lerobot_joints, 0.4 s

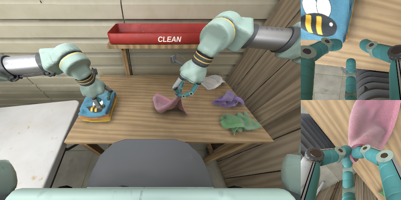R joints 114 43 -97 116 -93 91 -68, 423 -125 228, 1 26 -97, 39 -89 -24, 0, tips 0 -7 142, 4 7 142, -9 -2 142. L joints 108 53 -101 125 -120 101 -10, 436 237 159, 17 0 -99, 63 -77 11, 33, tips 0 25 146, 21 -12 147, -21 -12 147. Torso joints 266. Base. Head 0 48. Camera 104 1 540, 67 0 -75, 0 -100 0
{"right_j1.pos": 113.8, "right_j2.pos": 42.9, "right_j3.pos": -96.8, "right_j4.pos": 116.2, "right_j5.pos": -93.4, "right_j6.pos": 91.1, "right_j7.pos": -67.6, "right_grip.pos": 0, "right_thumb_x.pos": 0.0, "right_thumb_y.pos": -6.7, "right_thumb_z.pos": 142.5, "right_index_x.pos": 3.6, "right_index_y.pos": 6.6, "right_index_z.pos": 142.2, "right_middle_x.pos": -8.5, "right_middle_y.pos": -2.0, "right_middle_z.pos": 142.0, "left_j1.pos": 108.2, "left_j2.pos": 52.9, "left_j3.pos": -100.5, "left_j4.pos": 125.4, "left_j5.pos": -119.6, "left_j6.pos": 101.0, "left_j7.pos": -9.6, "left_grip.pos": 23, "left_thumb_x.pos": 0.0, "left_thumb_y.pos": 24.5, "left_thumb_z.pos": 146.3, "left_index_x.pos": 21.2, "left_index_y.pos": -12.1, "left_index_z.pos": 146.6, "left_middle_x.pos": -21.3, "left_middle_y.pos": -12.1, "left_middle_z.pos": 146.5, "t1.pos": 266.1, "forward.pos": 0.0, "left.pos": 0.0, "turn_left.pos": 0.0, "pan.pos": 0.0, "tilt.pos": 48.0}

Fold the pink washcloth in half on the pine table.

{"right_j1.pos": 113.8, "right_j2.pos": 42.2, "right_j3.pos": -96.7, "right_j4.pos": 115.5, "right_j5.pos": -92.7, "right_j6.pos": 91.5, "right_j7.pos": -69.5, "right_grip.pos": 22, "right_thumb_x.pos": 0.0, "right_thumb_y.pos": 16.9, "right_thumb_z.pos": 125.5, "right_index_x.pos": -23.7, "right_index_y.pos": -14.0, "right_index_z.pos": 113.3, "right_middle_x.pos": 24.2, "right_middle_y.pos": -13.7, "right_middle_z.pos": 113.6, "left_j1.pos": 108.2, "left_j2.pos": 52.9, "left_j3.pos": -100.5, "left_j4.pos": 125.4, "left_j5.pos": -119.6, "left_j6.pos": 101.0, "left_j7.pos": -9.6, "left_grip.pos": 23, "left_thumb_x.pos": 0.0, "left_thumb_y.pos": 24.8, "left_thumb_z.pos": 145.9, "left_index_x.pos": 21.6, "left_index_y.pos": -11.9, "left_index_z.pos": 146.1, "left_middle_x.pos": -21.4, "left_middle_y.pos": -11.8, "left_middle_z.pos": 146.0, "t1.pos": 266.1, "forward.pos": 0.0, "left.pos": -0.1, "turn_left.pos": 0.0, "pan.pos": 0.0, "tilt.pos": 48.0}
